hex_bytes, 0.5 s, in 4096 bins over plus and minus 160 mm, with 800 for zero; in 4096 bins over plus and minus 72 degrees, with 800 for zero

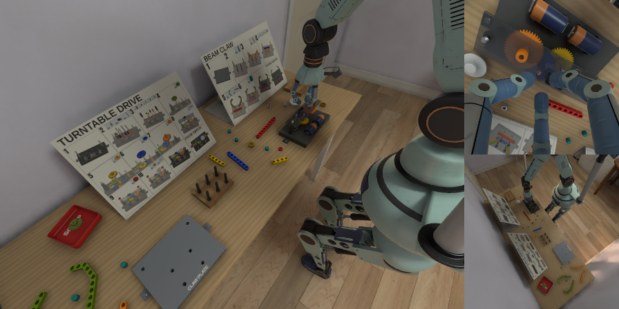R 246 521 698, 1 100 -1, -65 0 -76, 20, tips 0 -18 146, 16 10 147, -16 9 147. Base. Camera 1355, -5 76 65, 100 6 0

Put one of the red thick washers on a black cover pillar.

70A1B08017F67E98F5D96800800800800800800800800800800800800
